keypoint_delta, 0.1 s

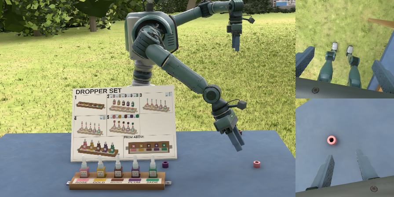R 306 519 1277, 44 88 -18, -38 1 -93, 42. L 443 262 1974, 0 100 0, -8 0 -100, 110. Base. Camera 612, -1 25 97, 100 4 0

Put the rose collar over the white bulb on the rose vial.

R542520498497497526523497518 L500500500 B500500500
